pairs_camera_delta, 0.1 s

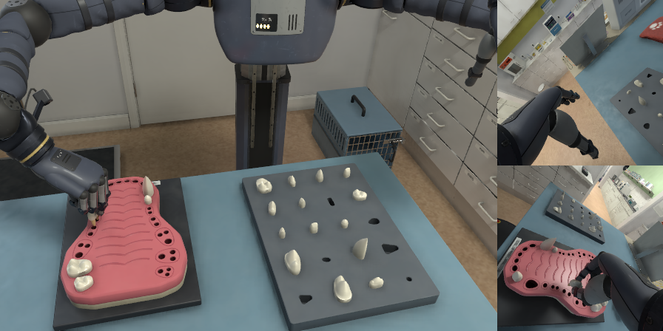R -276 76 807, -2 78 63, 99 8 -7, 3, tips 15 34 125, 16 59 126, 7 44 65, -10 42 58, -22 42 52. L 375 -106 713, -2 78 63, -8 -63 77, 96, tips 15 12 123, 21 -106 124, 4 -106 125, -13 -107 122, -28 -104 102. Base. Camera 682, 2 -78 -63

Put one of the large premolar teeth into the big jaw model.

R: position x=-10 y=+7 z=+3 rotation rx=+0.0 ry=+0.3 rz=+0.6 grip=-3 thumb thumb_x=+1 thumb_y=+8 thumb_z=-2 index index_x=+1 index_y=-8 index_z=-3 middle middle_x=+0 middle_y=+0 middle_z=+0 ring ring_x=+0 ring_y=+0 ring_z=+0 little little_x=+0 little_y=+0 little_z=+0 | L: position x=+0 y=+0 z=+0 | base forward=+0 left=+0 turn_left=+0.0
